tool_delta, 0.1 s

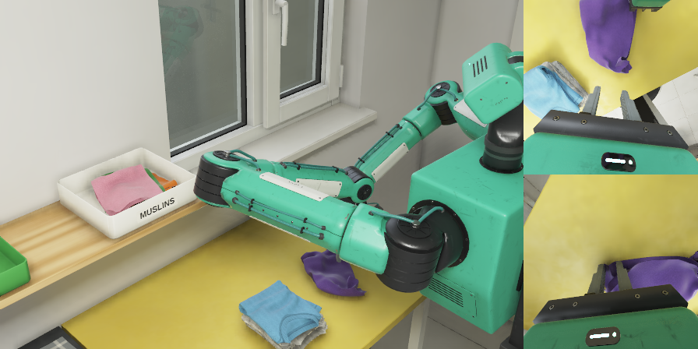R 231 1114 1517, 0 100 0, 19 0 -98, 21. L 217 983 1323, -1 100 -1, 100 1 3, 38. Base. Camera 1907, 0 49 87, 100 0 0

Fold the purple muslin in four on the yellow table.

R501500503500500500498 L500500500 B500500500
